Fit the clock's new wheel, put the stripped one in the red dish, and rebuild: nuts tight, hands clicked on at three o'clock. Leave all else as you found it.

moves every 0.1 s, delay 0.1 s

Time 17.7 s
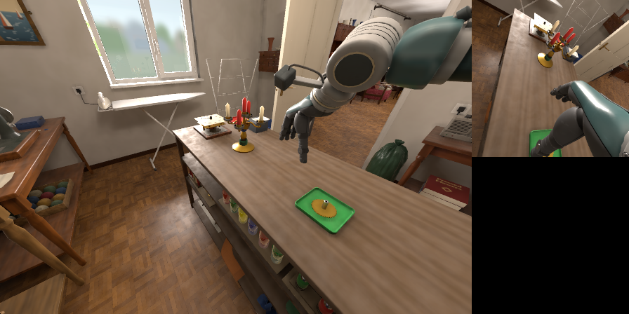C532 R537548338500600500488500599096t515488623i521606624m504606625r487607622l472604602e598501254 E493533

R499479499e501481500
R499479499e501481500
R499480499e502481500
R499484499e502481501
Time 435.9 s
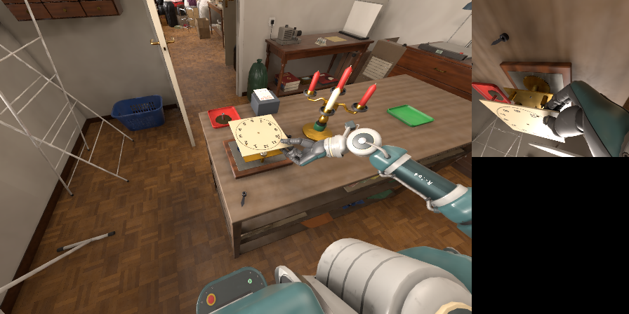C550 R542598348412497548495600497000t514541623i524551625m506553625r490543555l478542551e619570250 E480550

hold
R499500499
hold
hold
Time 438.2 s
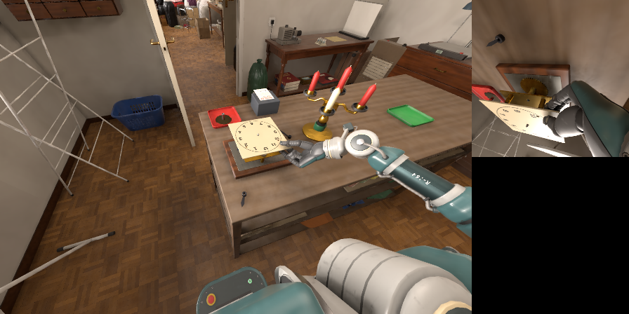C550 R542600347412499547496600495000t515541623i524551625m506553625r490543555l478542551e619569250 E480550

R499501499499500499500
hold
hold
R499501499
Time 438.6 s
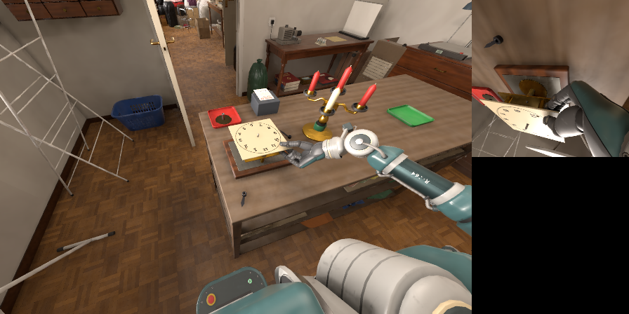C550 R542601347412500547497600494000t515541623i524551625m506553625r490543555l478542551e619569251 E480550

R499502499
R499503499
R499502499
R499502499
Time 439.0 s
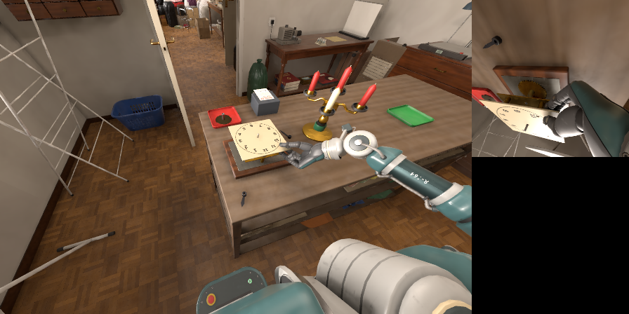C550 R542602347412500547497600494000t515541623i524551625m506553625r490543555l478542551e619569251 E480550

R499502499
R499503499
hold
hold
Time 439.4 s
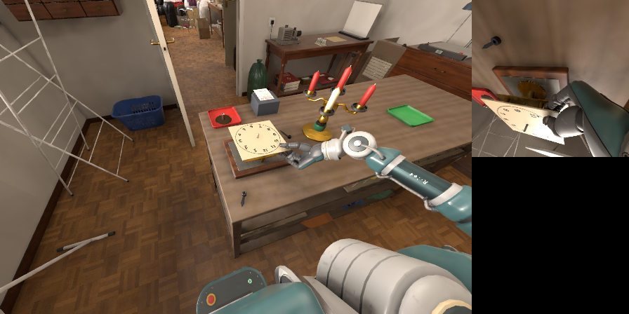C550 R542603347412500547497600494000t515540623i524551625m506552625r490543555l478542551e620569251 E480550

hold
R500501500
R500500500
R500499500
R500498501
hold
R499499500
hold
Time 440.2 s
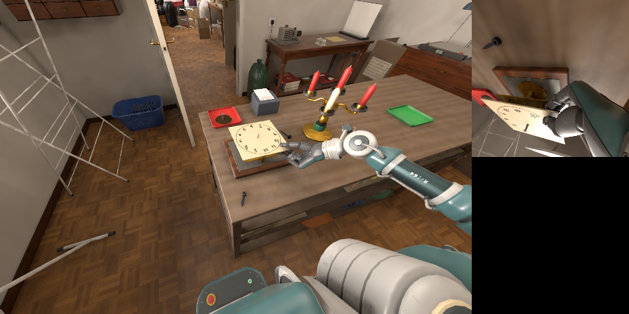C550 R542602347412500547497600494000t515540623i524551625m506552625r490543555l478542551e619568251 E480550

R499501499
R499502499
R499503499
hold
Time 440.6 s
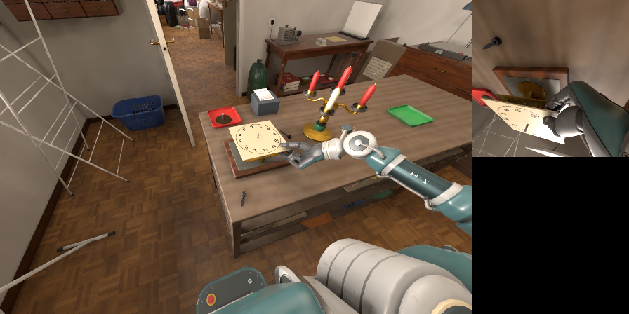C550 R542603347412500547497600494000t515540623i524551625m506552625r490543555l478542551e620568251 E480550

R499502500
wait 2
R499500500
R498499500501501501500
R498498499
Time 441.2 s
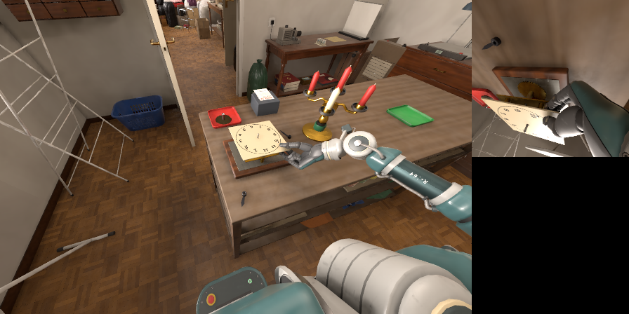C550 R542603347412500547497600494000t515540623i524551625m506552625r490543555l478542551e620568251 E480550

R498497499501501501500
hold
hold
R499499499500500499500
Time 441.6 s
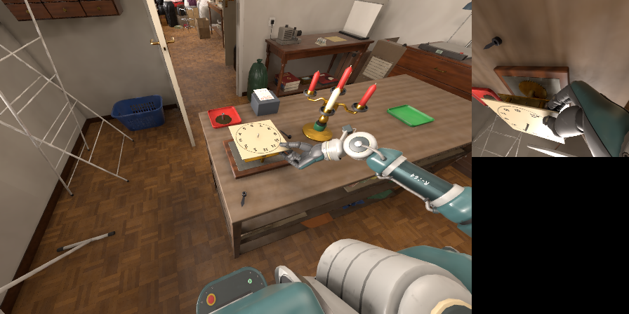C550 R542602347412499548496600495000t515540623i524551625m506552625r490543555l478542551e620569250 E480550

R499499499499500498500
R499500499499500497500
R499500499499500497500
R499500499498500498500
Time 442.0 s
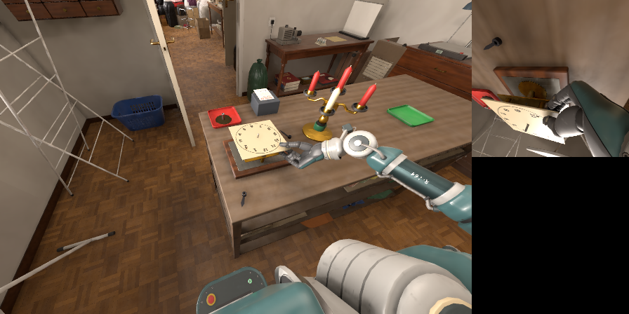C550 R542602347412502548499600494000t515540623i524551625m506552625r490543555l478542551e620568251 E480550

R499500499498500498500
R499500499499500498500
R499501499
R499501499500500499500
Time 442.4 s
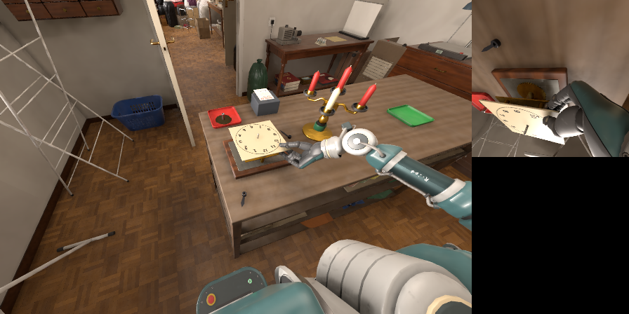C550 R542603347412506548502600491000t515540623i524551625m506552625r490543555l478542551e620566252 E480550

R499502499
hold
hold
R499501500499500499500t505537479i494480489m499482489
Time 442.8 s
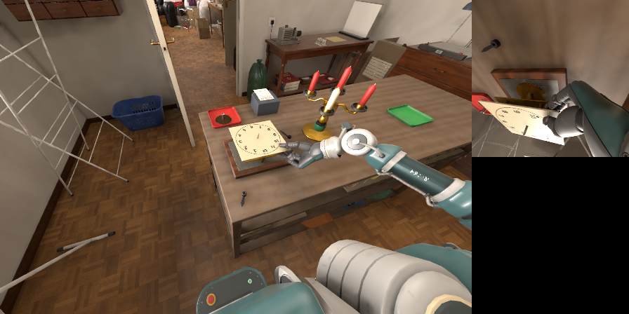C550 R542603347412507548503600491000t515540623i523551625m506552625r490543555l478542551e620566253 E480550

Rt501514495i498493497m500494497
Rt500499500i500501500m500501500
Rt500499500
Rt500499500i500502500m500502500
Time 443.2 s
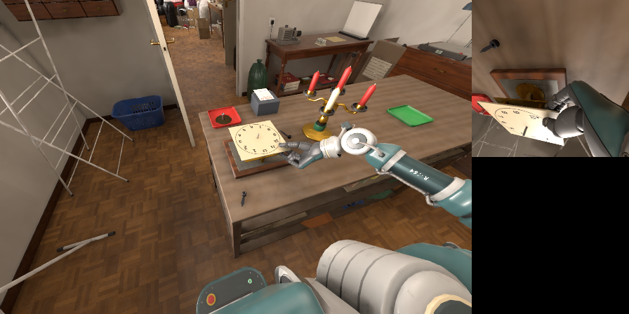C550 R542603347412508548504599490000t514537624i524552625m506552625r490543555l478542551e620566253 E480550

Rt500500499i500503500m500503500
Rt501496499i500508500m500508500r500499501l500499501
Rt501493500i500510500m500514501r500499502l501498504
Rt501492500m501516501r500499505l500499503
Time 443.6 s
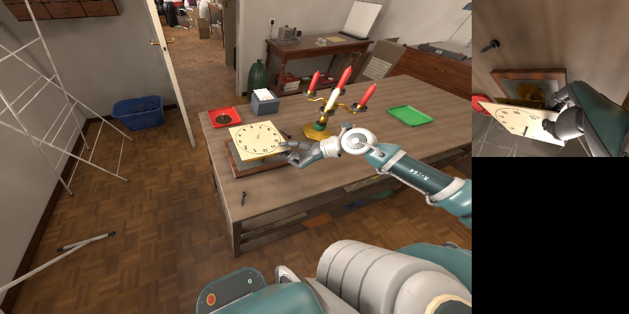C550 R542603347413508548504599491008t515533624i524558625m505553622r490542557l478541552e620566253 E480550

Rt500497501m501517503r500499504l501498505
R501503499i500505501m501517504r500499507l500500503
R506504496m501518505r500499505l500500503
R512504494t500501500i500505501m502517505r500499504l500500502
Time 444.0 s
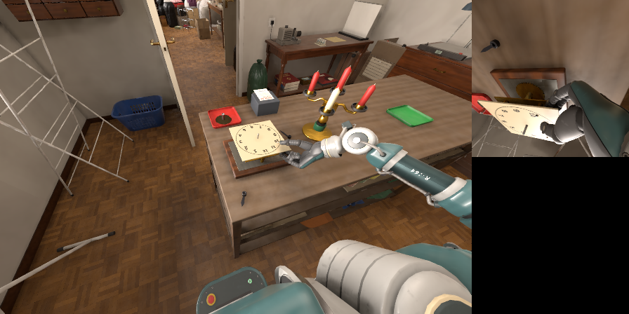C550 R543603346412508548504599490019t515529625i523562625m506565624r490540564l478540557e620566252 E480550

R516501492r500500502
R517501490i501500500m501507503
R517499489i500498500m500496500l501500501
R516498490m499490499e498510481
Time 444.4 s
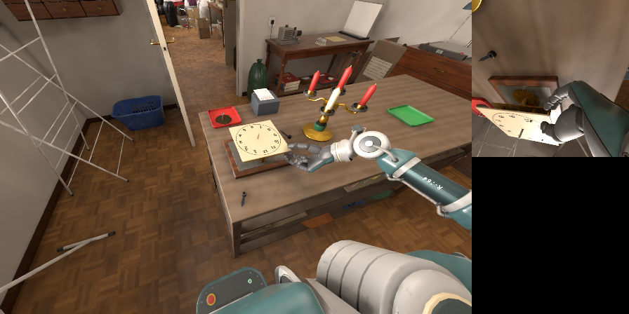C550 R549603343413508548504599490025t515530624i524565626m507575627r490540566l478540558e620568246 E480550

R516496490m499490498
R515492491l500499501
R513487492
R510484494
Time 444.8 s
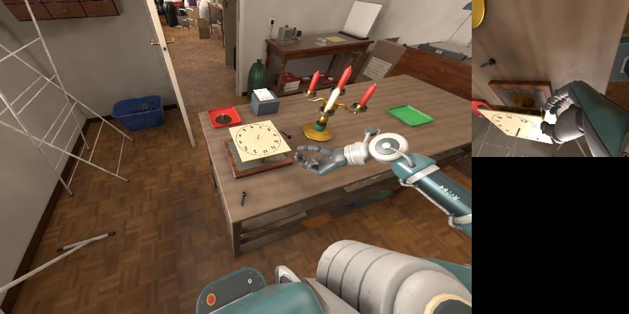C550 R557600339413508548504599490019t515530624i523563626m506564625r490540566l479539559e619571237 E480550

R505489496
hold
hold
hold
hold
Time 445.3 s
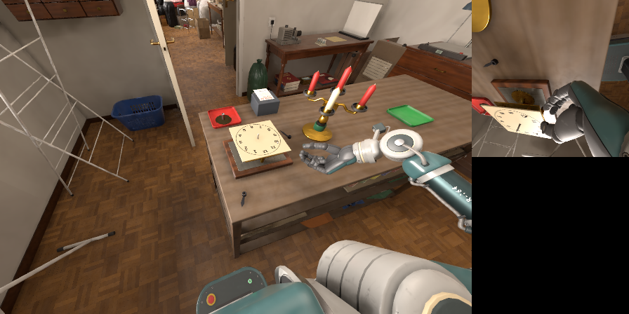C550 R559597338412508548503599490019t515530624i523563626m506564625r490540566l479539560e619571236 E480550

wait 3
Rt500499500i500502500m500499500
R499500500t500490502i500513503m499492494
Rt500475502i497528502m499481476
Rt500465499i494535498m500483462
Rt500468496i494528495m501492461
Ri494515496m501497477
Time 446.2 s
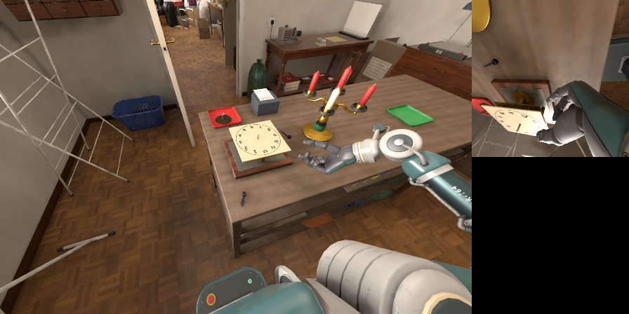C550 R559598338412508548503599490054t515501626i519596627m506544593r490540566l479539560e619571236 E480550

Ri497506498
Rm500499495
hold
hold
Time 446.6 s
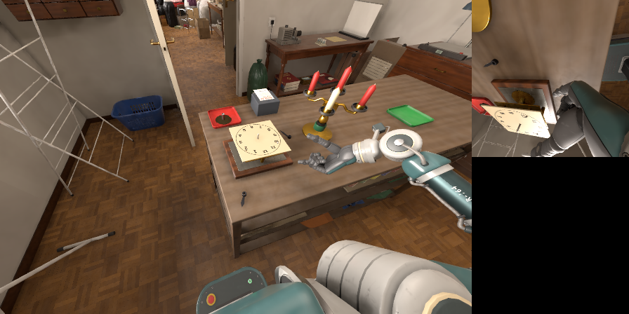C550 R559598338412508548504599490072t515488623i515606624m506543575r490540566l479539560e619571236 E480550

R486498491497498490500t500512502i499489502
R472496482493496480500t500516501i499483499e505481516
R463495477491495474500t500517496i500484496e505478529
R461495477491495472500t500513490i500488489e503477543
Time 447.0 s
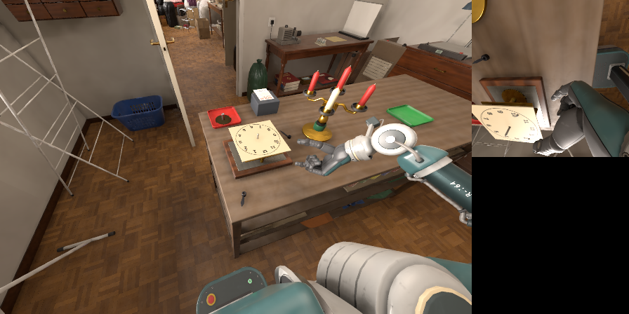C550 R549597332415532542527595483048t515503623i515589623m506543574r490540566l479539560e620565243 E480550

R461496476490494471500t501512484i501489485e499475558
R460497476490494471500t501509487i501489488e492473573
R460497476490495471500t501511492i502490494
R459497476490495471500t501511497i501491498
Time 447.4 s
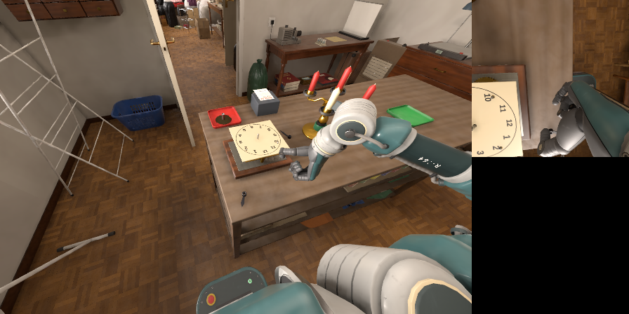C550 R536597323431566530561575476029t516516608i516576608m506543574r490540566l479539560e619556263 E480550

R460497476490495471500t500503499i501495498e449469594
R460497476490495472500t500498500i500499500e432468588
R460497476491495472500t501500500i500499501e421468577
R460499475490494473500t500502500e411474563
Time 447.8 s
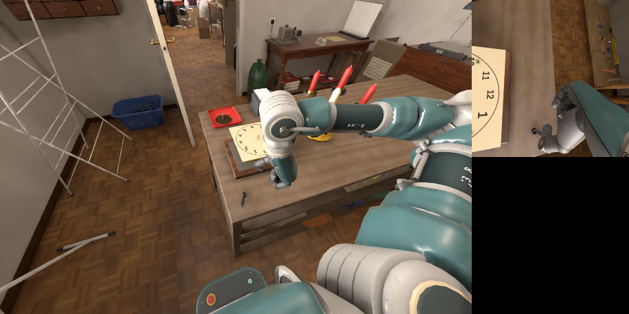C550 R519597311467594513590535473021t517521607i517570608m506543574r490540566l479539560e589540310 E480550

R462504477491494474500t500504500e409476547
R466512479491495476500t500508498i501492497m500500499r500500499l500500499e413479532
R477527485494497484500t500501500i500499500m500501500r500499500l501500500e435484517
R490540492t500503499i500497499r499500500e462495507
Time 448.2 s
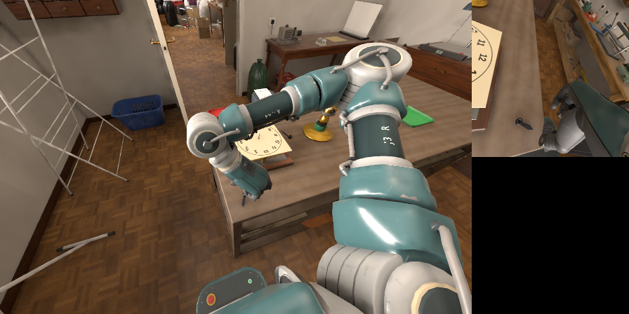C550 R508601303498600501597502477012t517527606i518565607m506543574r490540566l479539559e561533324 E480550

R499540497t500499501i499503501r500500501l500500501e483506504
R500532498
R499519499
Ri500501500
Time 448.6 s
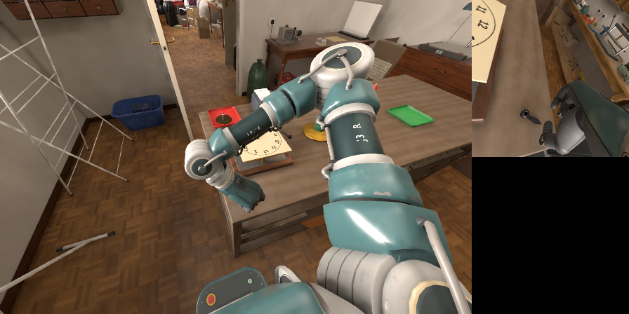C550 R506617302500600500597500477014t517526607i517567608m506544574r490540566l478539560e549535327 E480550

hold
hold
hold
hold
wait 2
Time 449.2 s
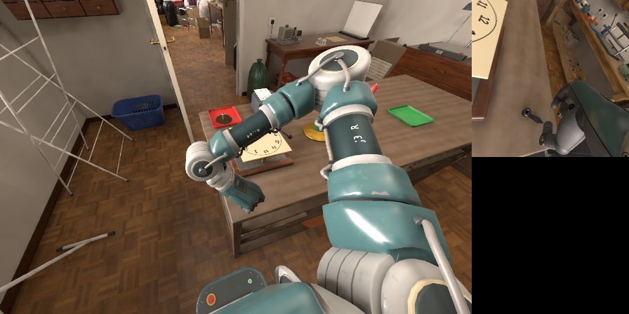C550 R506617302500600500597500477015t517526607i517568608m506544574r490540566l478539560e549535327 E480550

hold
R501504512500498499500
R503510524500497499500
R503515522500497500500
R502517512
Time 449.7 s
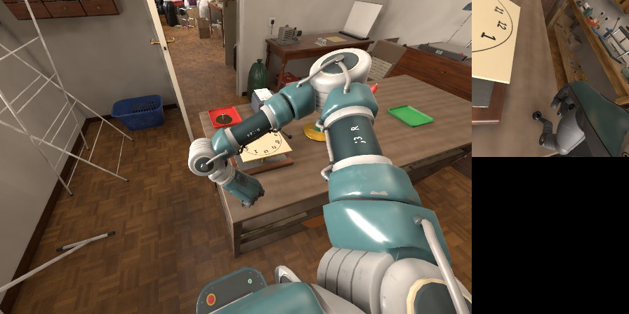C550 R507619309501600500598499480015t517526607i517568608m506544574r490540566l478539560e551536327 E480550

R500515503
R499512500
R499510499
R500508499
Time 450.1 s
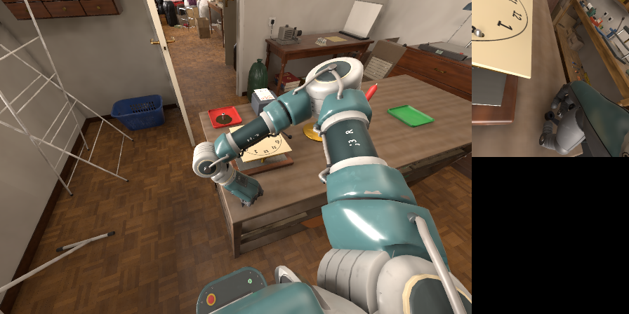C550 R508626311500600500598500481015t517526607i517568608m506544574r490540566l478539560e550540328 E480550

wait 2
R500502499t500499500
R500500499
R499498498i500501502
R499497498
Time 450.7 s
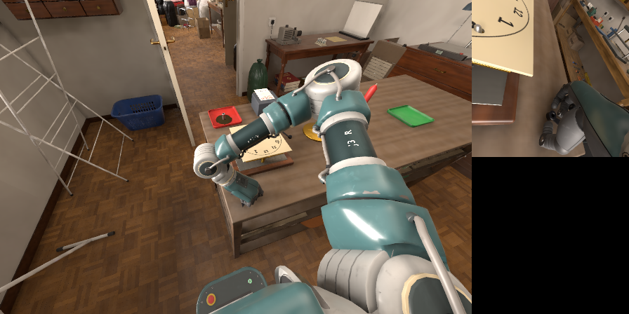C550 R508626311500600500598500481015t517526606i517568607m506544574r490540566l478539560e550541328 E480550

Ri499501501
hold
Rt500503500i500496499
Rt501505500i501494499
hold
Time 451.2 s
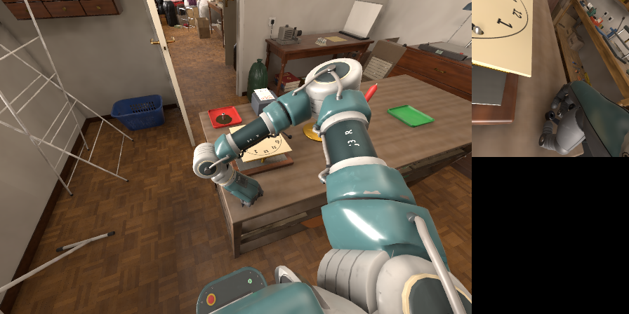C550 R508626310500600500598500481015t517526606i517568608m506544574r490540566l478539560e550540328 E480550

Ri501495500
Ri500495500
Rt500501500i501495500
Rt500503500i501495500
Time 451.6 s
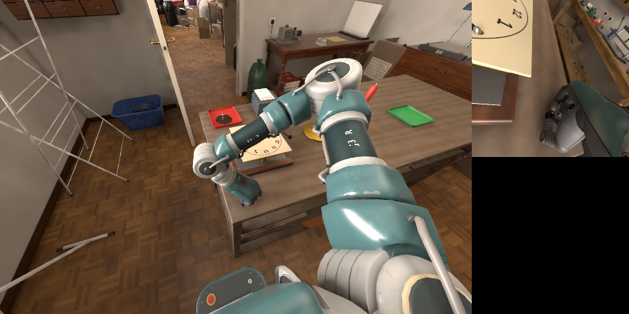C550 R508626310500600500598500481007t518531606i518560608m506544574r490540566l478539560e550540328 E480550

Rt500504500i501495500
Rt500501499i500498499r500500499l500500499
Rt500503498i500497497m500500497r500500497l501500498
Rt501505497i501495496l501500497
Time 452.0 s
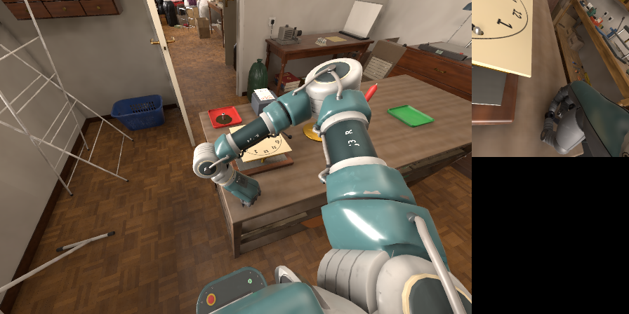C550 R508626310500600500598500481005t518531607i519558609m506544574r490540566l478539560e550540328 E480550

Rm500500497r500500497
R499498499t500505498i501493497m500500497r500500497l501500497
R499495499m500500497r500500497
R500492499m500500497r500500497l501501498
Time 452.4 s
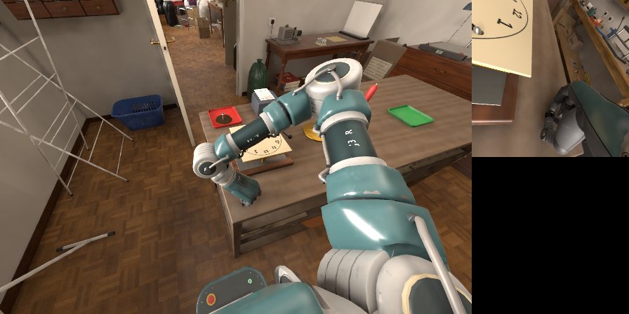C550 R508625310500600500598500481004t518533606i519559608m506544571r490540563l479539557e550540328 E480550

R500490499m500500497r500500497l500500498
R500490499
R499490499m500500497r500501497l500500498
R499491499
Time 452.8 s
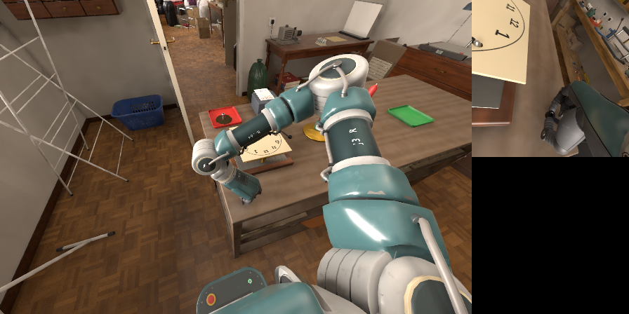C550 R508622311500600500598500481003t518533606i518559608m506544567r491540559l479539554e551538327 E480550

R499494499m500500497
Rm500501498r499501499l500501499
hold
hold
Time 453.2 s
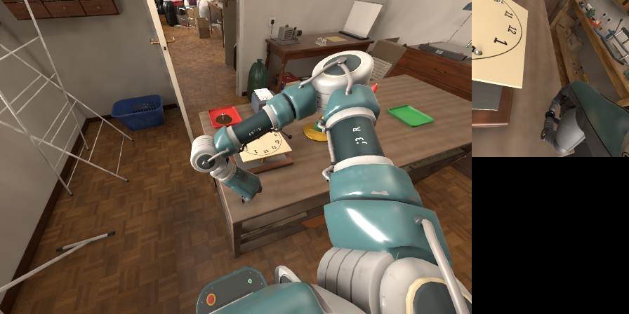C550 R508619311500600500598500481004t518533606i518559608m506545563r490541557l479540552e552537327 E480550

R501484503500508499500r500501499l500501499
R502468508500516499500e515482493
R503458513500521500500
R504456517499524500500
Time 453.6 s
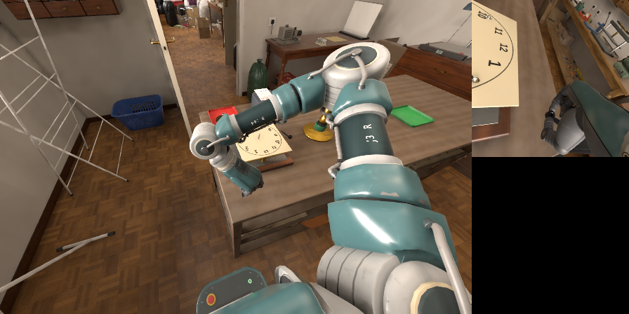C550 R508611313501600500594499466004t518533606i518559608m506545563r490542556l478541551e555533326 E480550

R506463527499526500500
R509473537499526500500
R512483544499526500500
R513488547499525500500
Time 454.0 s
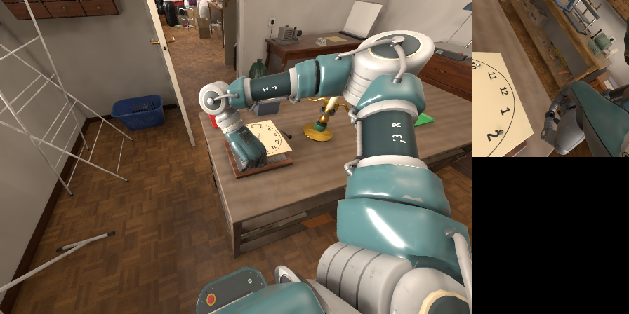C550 R512596326500600498575499434004t518533606i518559608m506545563r490542556l478541551e564528322 E480550

R513490547499524500500e503503500
R512491547499524500500e497502502
R512491546500524500500
R511493543500522500500
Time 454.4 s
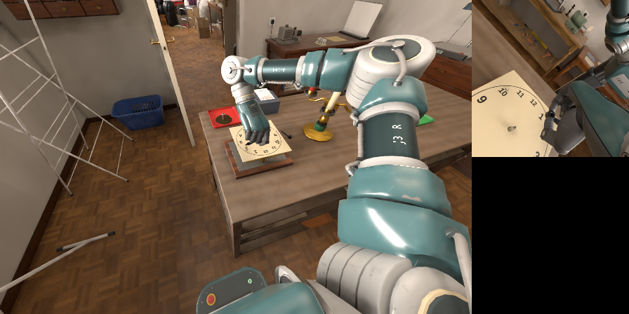C550 R517593347498600495547497412004t518533606i518559608m506545563r490542556l478541551e566530321 E480550

R508501530500516500500
R504509516500509500500
R501509506
R500503501
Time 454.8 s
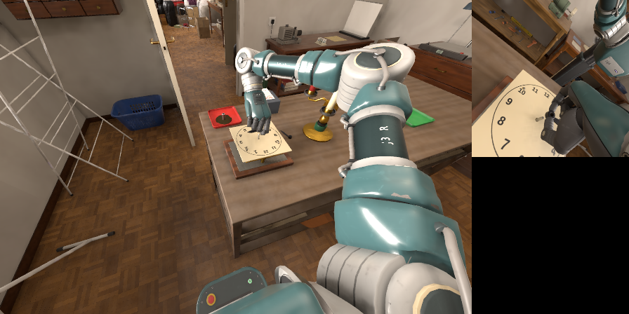C550 R521594358497600495528496404004t518533606i518559608m506545563r490542556l478541551e563533323 E480550

R500500498501500500500
R500499498501500500500
R499500498
R499503498501499500500
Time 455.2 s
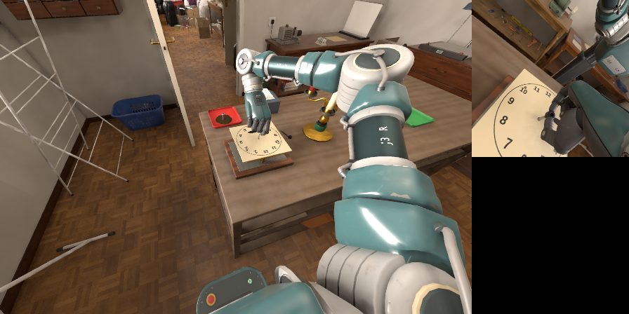C550 R521594358497600496528497404004t518533606i518559608m506545563r490542556l478541551e563533323 E480550

R500507497501498500500
R501505497
hold
R500501498
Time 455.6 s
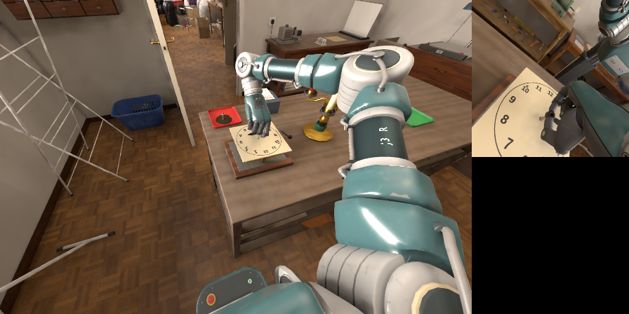C550 R521596358497600497529498404004t518533606i518559608m506545563r490542556l478541551e563534323 E480550

R499503499
R500504499
R500503499
R500503498
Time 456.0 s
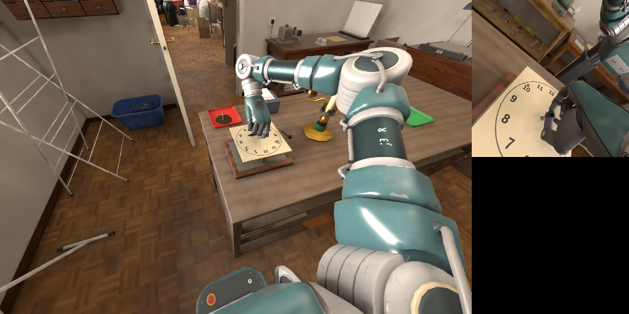C550 R521598358497600497529498404004t518533606i518559608m506545563r490542556l478541551e563535323 E480550

R499503498
hold
hold
hold
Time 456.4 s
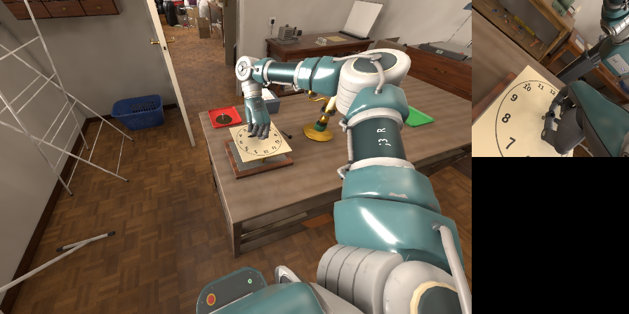C550 R521599358497600497529498404004t518533606i518559608m506545563r490542556l478541551e563535323 E480550

hold
hold
R500499498
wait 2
R500502498
R500504498
R500506498
R500507498
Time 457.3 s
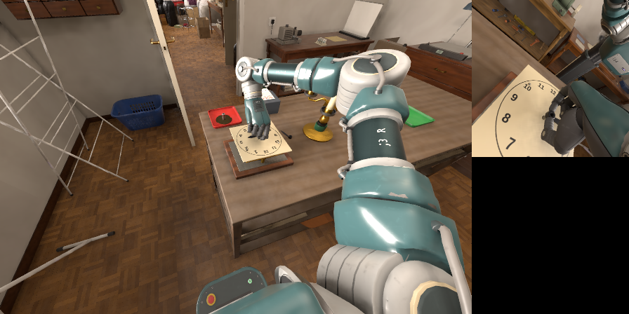C550 R521599358497600497529498404004t517533606i518559608m506545563r490542556l478541551e564535323 E480550

R500507498
R500506498
hold
hold
